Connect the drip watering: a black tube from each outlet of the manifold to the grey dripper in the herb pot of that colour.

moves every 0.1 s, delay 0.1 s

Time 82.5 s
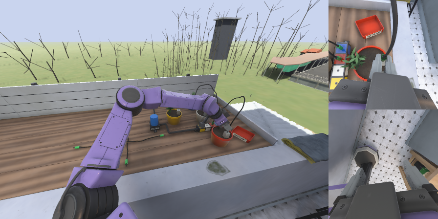C533 R637547226500600500575500434094e557516223 L585604363570571503504500400012e468548337 E541533

hold
hold
hold
L500507500
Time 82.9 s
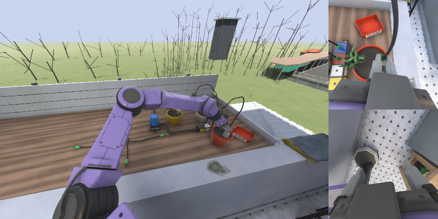C533 R637547226500600500575500434094e557516224 L585605363570571503505500400012e468548337 E541533

L500513500499500502500
L500518500
L499522500499500503500
L499524500499500504500
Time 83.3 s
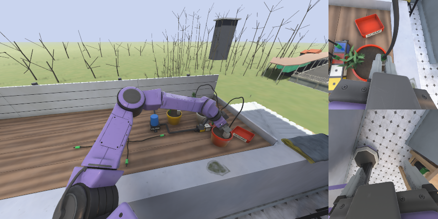C533 R637547226500600500575500434094e557516224 L586606363571570504505500400012e469549338 E541533

L499525500499500505500
L499526501
L500527501
L500527501
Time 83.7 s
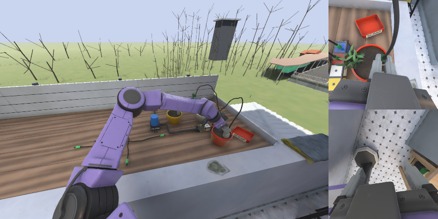C533 R637547227500600500575500434094e558516225 L586607364572569505505502400012e469550339 E541533

L500527501
hold
L500525501
L500519501
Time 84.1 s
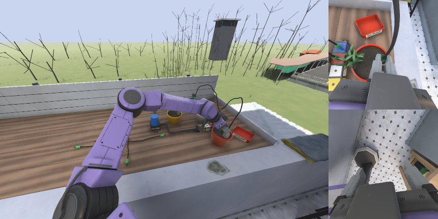C533 R637547227500600500575500434094e558516225 L586607364572569505505502400012e469550339 E541533

L500512501498500505500
L500506501498500504500
L500500501498500502500
L500499500
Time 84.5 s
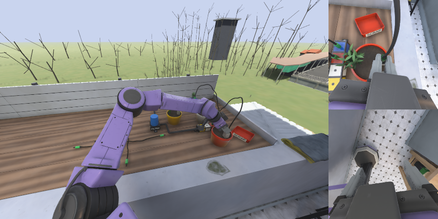C533 R637547226500600500575500434094e557516224 L585607363571571504505501400012e469549338 E541533

hold
L500499500500500500500
hold
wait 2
L500504500500500501500
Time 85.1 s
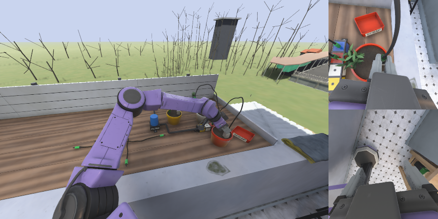C533 R637547226500600500575500434094e557516223 L585607363570571503505500400012e468549337 E541533

L500508500
L500513500500500502500
L499518500500500503500
L498520500
L497522500499500505500
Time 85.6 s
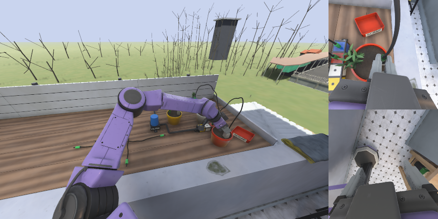C533 R637547227500600500575500434094e557516224 L586608364571570504505501400012e469550338 E541533

L498523501
L500523501
L501523501
L502524501
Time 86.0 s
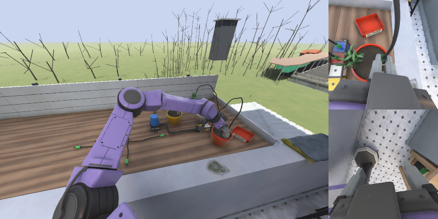C533 R637547227500600500575500434094e557516225 L586608364571570505505501400012e469550339 E541533

L501524501
L500525501
L499525501
L499524501
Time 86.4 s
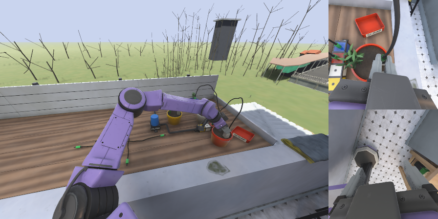C533 R637547227500600500575500434094e558516225 L586608364571570505505501400012e470550339 E541533

L500518501498501505500
L500512501498501504500
L500505501498501503500
L501500501498500502500
L501499500
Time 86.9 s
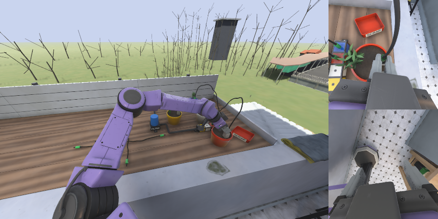C533 R637547226500600500575500434094e557516224 L585607363571570503504501400012e468550338 E541533

hold
hold
L500499500
hold
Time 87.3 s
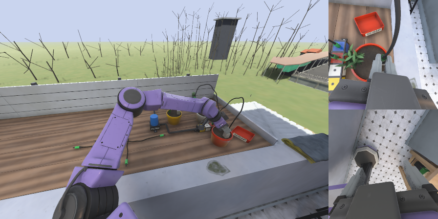C533 R637547226500600500575500434094e557516223 L585607363570571503505500400012e469549337 E541533

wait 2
L498500500500500499512
L489498500
L477495499501501499520e478492500
L462492499502504501500
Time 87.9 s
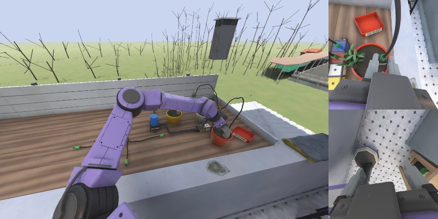C533 R637547226500600500575500434094e557516224 L583607363570571503505500400032e466549337 E541533

L451488498504508502500
L447486497507513503500
L446486497510518503500
L448486497512521503500
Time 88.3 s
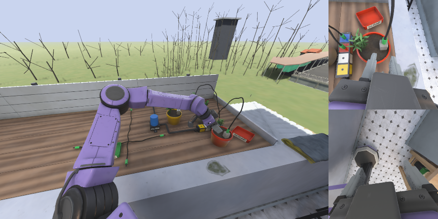C533 R637547226500600500575500434094e557516224 L568603362569572500494506400032e451547337 E541533

L449487498512523503500
L452488498512524503500
L455489500512524503500
L459492502512524505500
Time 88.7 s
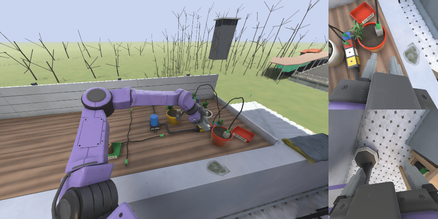C533 R637547226500600500575500434094e557516224 L554599362567574494472517405032e440549337 E541533

L463493504512523506500
L467496506512523507500
L470498508511522508500
L473500509512522509500
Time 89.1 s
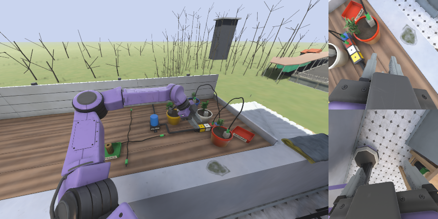C533 R637547226500600500575500434094e557516224 L542597363560579488449527418032e433552336 E541533

L475500511512521510500
L477501512513521510500
L479502512513520510500
L480503513514520510500
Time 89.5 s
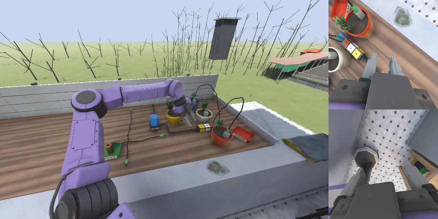C533 R637547226500600500575500434094e557516224 L534597366549586487429530436032e433550335 E541533

L481502513514520509500
L481502514515520508500
L481502515515520508500
L481502515516520507500
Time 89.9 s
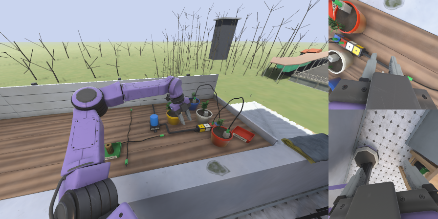C533 R637547226500600500575500434094e557516224 L528598370538592491414531458032e434548334 E541533

L481501515516520506500
L482501515516519505500
L482501515516519504500
L482501515517519503500
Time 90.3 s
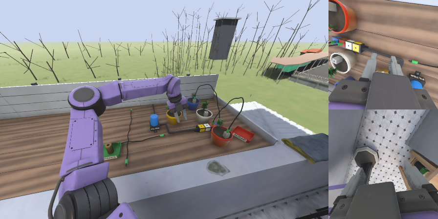C533 R637547226500600500575500434094e557516224 L522598375531595500406530483032e433547333 E541533

L483501516517520502500
L483500516517520501500
L483501516517520500500
L483501515517519499500
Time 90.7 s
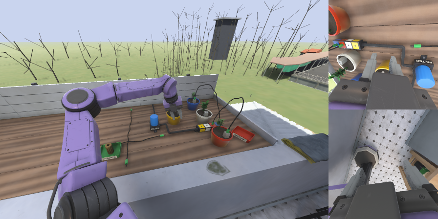C533 R637547226500600500575500434094e557516224 L517599380530595511405529509032e429548332 E541533

L484501514517519499500
L483502512517520498500
L483504511516520498500e473530497
L481507508515521498500e472541498
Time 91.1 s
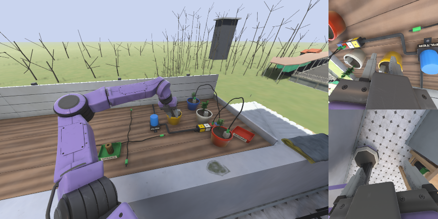C533 R637547226500600500575500434094e557516224 L511599385535591522411525538032e419555330 E541533

L480510506515521498500e472548497
L478513504514521497500e470555493
L477515501514522497500
L475518498513522497500
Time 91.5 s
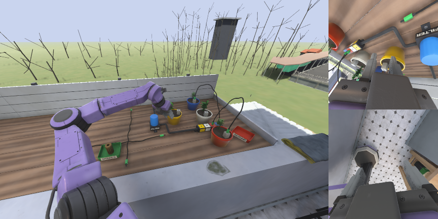C533 R637547226500600500575500434094e557516224 L505602386543586527421521558032e412566329 E541533

L474521495513522497500
L473525492512522497500
L472527489512523497500e479556471
L471528488512523497500
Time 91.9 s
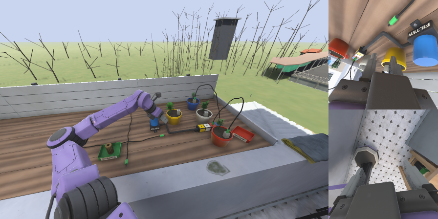C533 R637547226500600500575500434094e557516224 L496610384553580527441512580032e402590321 E541533

L470529487511523496500
L470528487511522495500
L472528487510522494500
L476524489508519495500
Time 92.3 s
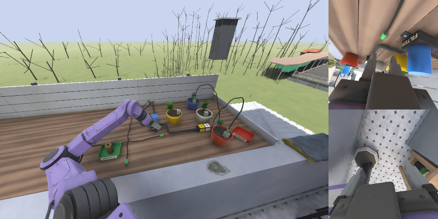C533 R637547226500600500575500434094e557516224 L487618380563574522463504593032e397604310 E541533

L481519491506515496500
L488511494
hold
hold
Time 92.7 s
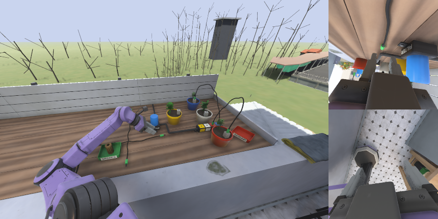C533 R637547226500600500575500434094e557516223 L482623378568571518475500597032e396609304 E541533

hold
hold
L507505502
L514510503
L523516505
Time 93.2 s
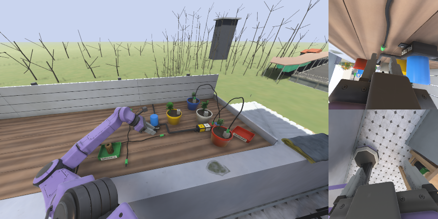C533 R637547226500600500575500434094e557516224 L483624378568571517475500597032e397609305 E541533

L528520506500499500500
L527522505
L522522504
L515519503
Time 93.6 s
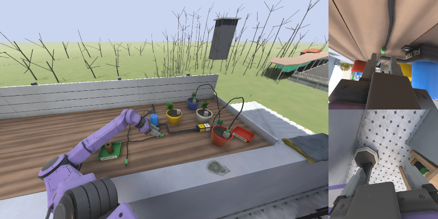C533 R637547226500600500575500434094e557516223 L491630379568571517475500597032e398607309 E541533

L509516502
L504511501
hold
hold
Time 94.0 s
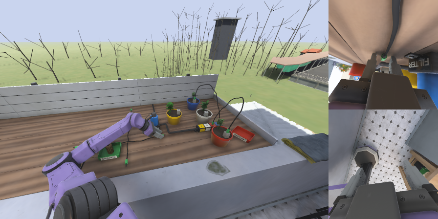C533 R637547226500600500575500434094e557516224 L494635380568571518475500597032e399607310 E541533

hold
L500501500500500500468
hold
hold
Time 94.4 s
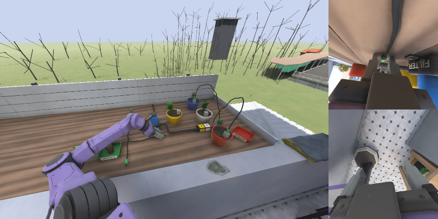C533 R637547226500600500575500434094e557516224 L494635380568571518475500597013e399607310 E541533

hold
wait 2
L501489500499499500500
L503479499498498501500
L509471497493495503500
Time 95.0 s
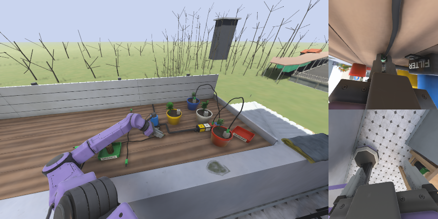C533 R637547226500600500575500434094e557516223 L494633380568571518474501597012e399607310 E541533

L516471493488492505500
L521476490483489506500
L524481489481486506500e510458528
L525485489481484505500e510455525
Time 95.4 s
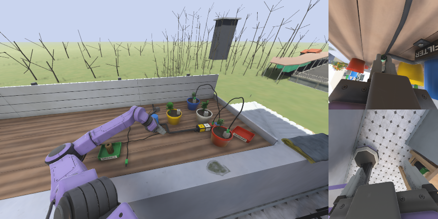C533 R637547226500600500575500434094e557516224 L499626378563576514466511593012e400600316 E541533

L525486488481483504500
L525486488481483502500
L525485489482482501500
L525486490482481500500
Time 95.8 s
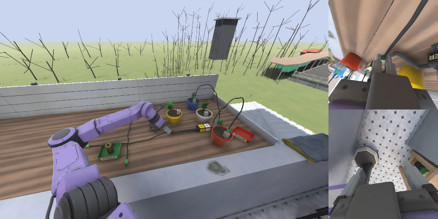C533 R637547226500600500575500434094e557516224 L506621375558581509449528581012e404586324 E541533

L525486491483480500500
L525486492484480499500
L525486493484479499500
L525487494485479498500
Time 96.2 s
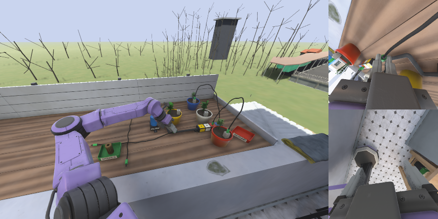C533 R637547226500600500575500434094e557516224 L515617372557582506432543559012e410572329 E541533

L525487496485479498500
L524487497486478497500
L524487499487478497500
L524487500487478497500
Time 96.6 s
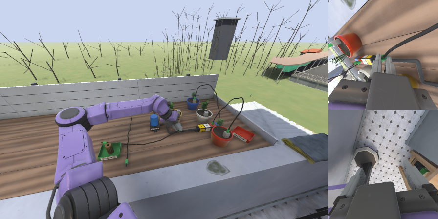C533 R637547226500600500575500434094e557516224 L523613371557582506422552534012e416565331 E541533

L524488501487478497500
L524488502488477497500
L525488503488477497500
L525488503488477497500
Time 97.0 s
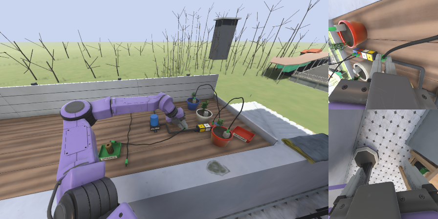C533 R637547226500600500575500434094e557516224 L531609371558581509418557507012e422559333 E541533

L524488503488477497500
L524488504489477497500
L524488504489477497500
L524489504489477498500
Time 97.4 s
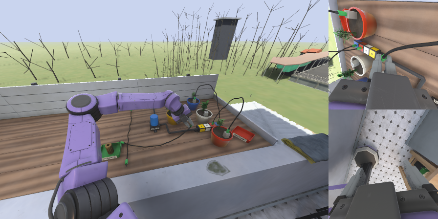C533 R637547226500600500575500434094e557516224 L537606372558581513421559483012e427554334 E541533

L524488504488477497500
L524488504488477497500
L524489504488477497500
L523490504488477497500
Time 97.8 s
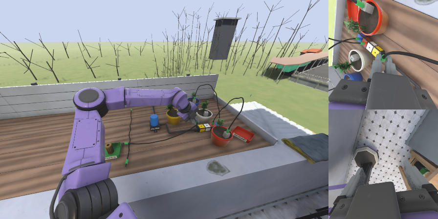C533 R637547226500600500575500434094e557516224 L546602374556581517432557453012e437548335 E541533

L523491505488477497500
L522493507487477497500
L521495508487478497500
L520498511486478496500
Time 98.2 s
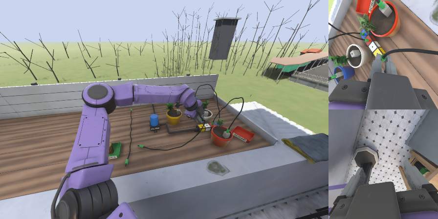C533 R637547226500600500575500434094e557516224 L552599376554582519446551433012e443545335 E541533

L519500512486479496500
L518503514486479495500
L518505515486479494500
L517508517485479493500
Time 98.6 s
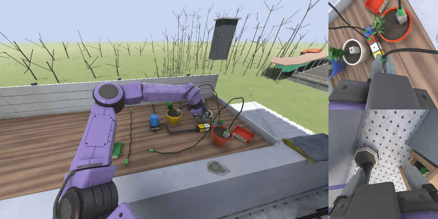C533 R637547226500600500575500434094e557516224 L558600380553583519466541416012e451544336 E541533

L516511519485480493500
L515512521484481492500
L515513522484482491500
L515514523484482489500
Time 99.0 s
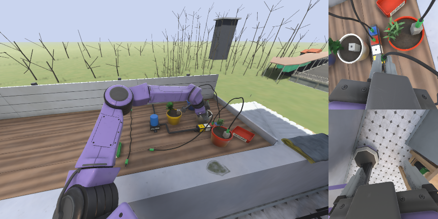C533 R637547226500600500575500434094e557516224 L563603386555581517489528405012e458548338 E541533

L516514523485483488500
L517514523485484487500
L517513523486486487500
L514511520488488488500
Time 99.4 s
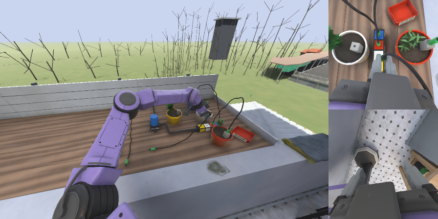C533 R637547226500600500575500434094e557516224 L569608394564576514511509401012e464556341 E541533

L511509516491491490500
L506505509495494493500
hold
L501500501
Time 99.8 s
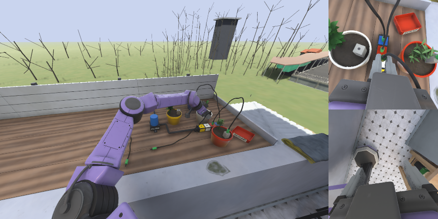C533 R637547226500600500575500434094e557516223 L572610398569571514519500402012e466561342 E541533

hold
hold
hold
L500509500
L500519500
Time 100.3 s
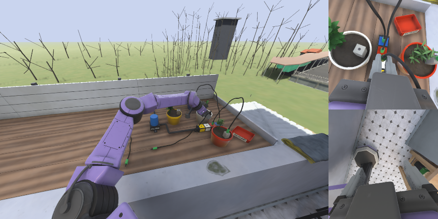C533 R637547226500600500575500434094e557516224 L572610398569571514520500402012e465561342 E541533

L500529500
L501534501
L501530501
L500524500
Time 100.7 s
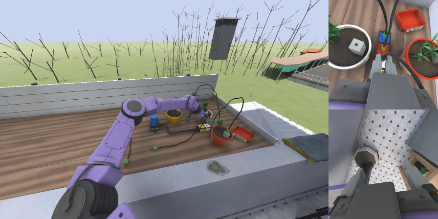C533 R637547226500600500575500434094e557516224 L572620398569571514520500402012e466566343 E541533

L500514500
hold
hold
hold
